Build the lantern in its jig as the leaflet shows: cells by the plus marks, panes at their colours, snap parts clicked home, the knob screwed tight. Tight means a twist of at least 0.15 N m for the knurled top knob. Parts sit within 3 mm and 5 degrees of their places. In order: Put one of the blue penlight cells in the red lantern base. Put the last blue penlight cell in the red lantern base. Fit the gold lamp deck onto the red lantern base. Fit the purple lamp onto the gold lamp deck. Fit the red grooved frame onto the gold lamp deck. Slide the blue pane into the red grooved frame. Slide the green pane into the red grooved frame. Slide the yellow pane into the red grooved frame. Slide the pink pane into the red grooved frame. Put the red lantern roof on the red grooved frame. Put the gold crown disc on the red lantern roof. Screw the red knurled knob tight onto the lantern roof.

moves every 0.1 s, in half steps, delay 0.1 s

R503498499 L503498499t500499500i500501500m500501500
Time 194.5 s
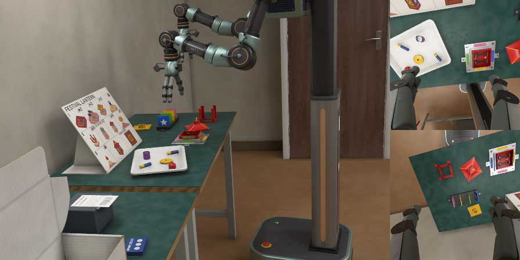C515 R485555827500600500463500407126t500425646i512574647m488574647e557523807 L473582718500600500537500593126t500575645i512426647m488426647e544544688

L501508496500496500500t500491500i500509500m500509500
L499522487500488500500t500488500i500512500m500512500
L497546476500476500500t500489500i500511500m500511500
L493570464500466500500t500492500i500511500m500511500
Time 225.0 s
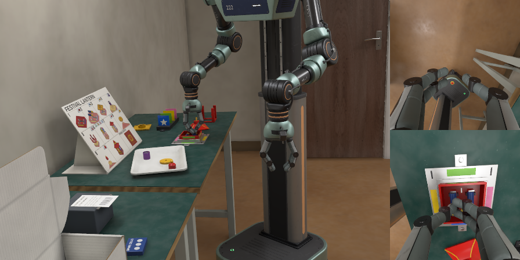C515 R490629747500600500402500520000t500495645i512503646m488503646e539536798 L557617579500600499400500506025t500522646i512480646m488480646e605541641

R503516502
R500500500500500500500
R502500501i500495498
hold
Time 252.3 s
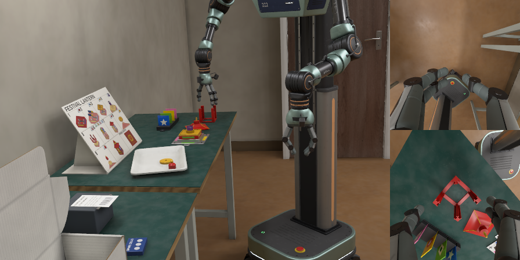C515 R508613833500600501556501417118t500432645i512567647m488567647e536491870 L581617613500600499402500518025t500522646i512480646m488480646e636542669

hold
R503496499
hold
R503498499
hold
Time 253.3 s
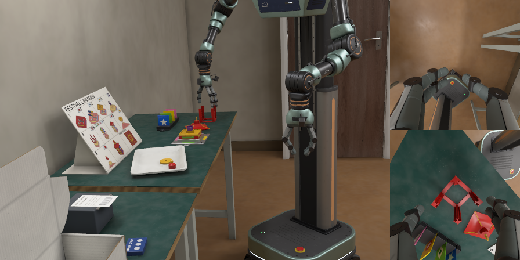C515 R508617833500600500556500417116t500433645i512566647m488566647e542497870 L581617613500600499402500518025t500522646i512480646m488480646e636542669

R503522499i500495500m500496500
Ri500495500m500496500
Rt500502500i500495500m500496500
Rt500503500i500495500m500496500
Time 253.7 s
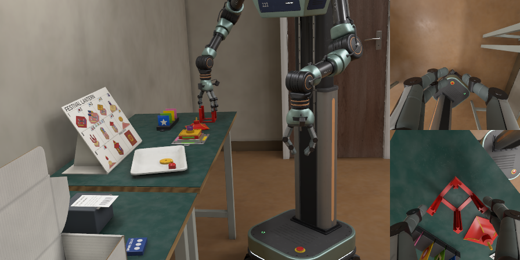C515 R508622833500600500557500418105t500438645i512559647m488561647e549505869 L581617613500600499402500518025t500522646i512480646m488480646e636542669

R502498501t500499500i500495500m500495500
Rt500502501i500498500m500498500
Rt500509502i500495501m500495501
Rt500516502i500492501m500492501
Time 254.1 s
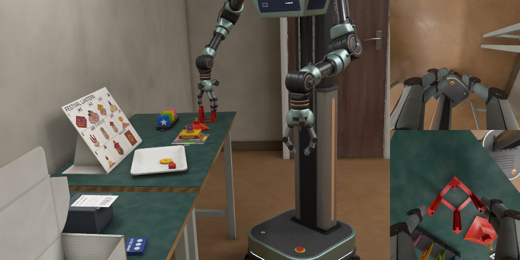C515 R508622833500600500557501418102t500438645i512556646m488558647e549505869 L581617613500600499402500518025t500522646i512480646m488480646e636542669

R502496501i500491501m500490501
R502480501t500516501i500488501m500488501
R499460494
R494442469m500487501
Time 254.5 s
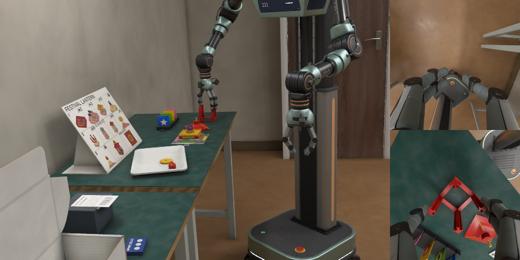C515 R508619833499600501557501418099t500441646i512556647m488558647e547503869 L581617613500600499402500518025t500522646i512480646m488480646e636542669

R488432440t500514501
R479436410
R475448392500502500500
R471456380
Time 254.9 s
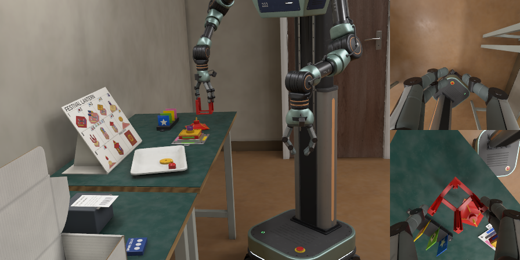C515 R504606819499600501557501418098t500441646i512555647m488558647e535493869 L581617613500600499402500518025t500522646i512480646m488480646e636542669

R472464379
R471472377
R471478377
R470482372500502500500
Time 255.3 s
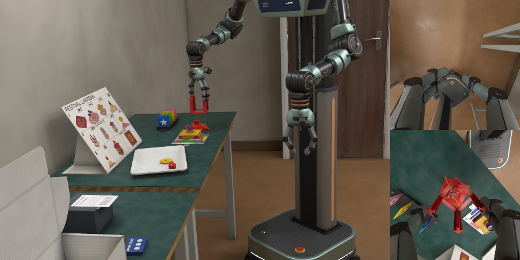C515 R497599793499600500556500417098t500441646i512555647m488557647e546522856 L581617614500600499402500518025t500522646i512480646m488480646e636542669

R470486372
R471492370
R472498379
R476506391
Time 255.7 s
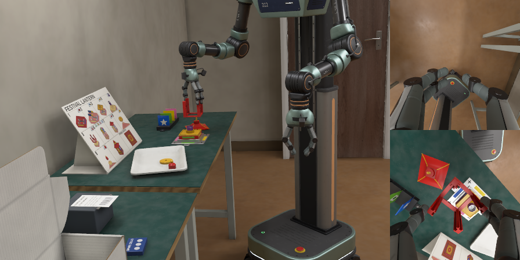C515 R490598765500600500555500417098t500441646i512555647m488557647e550545821 L581617613500600499402500518025t500522646i512480646m488480646e636542669

R480514413
R487526445
R494534477
R499536494
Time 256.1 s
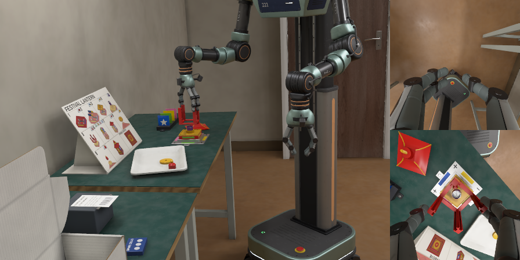C515 R485602748500600501555501417098t500441646i512555647m488557647e549548797 L581617613500600500402500518025t500522646i512480646m488480646e636542669

R502532501
R501524503
R501516503
hold
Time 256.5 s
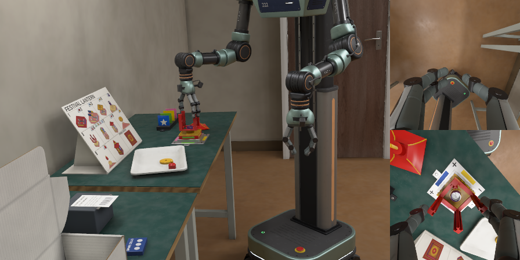C515 R485608748500600500555501417098t500441646i512555647m488557647e550548795 L581617613500600499402500518025t500522646i512480646m488480646e636542669

hold
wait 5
R501498503
hold
hold
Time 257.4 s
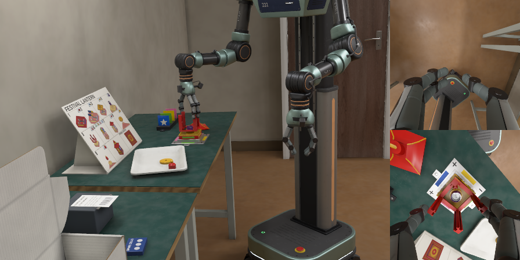C515 R485609748499600500555501417098t500441646i512555647m488557647e550548796 L581617613500600500402500518025t500522646i512480646m488480646e636542669

R501500503500502500500
R501504503
R502508504501502498500
R502508504501504498500
R502510504
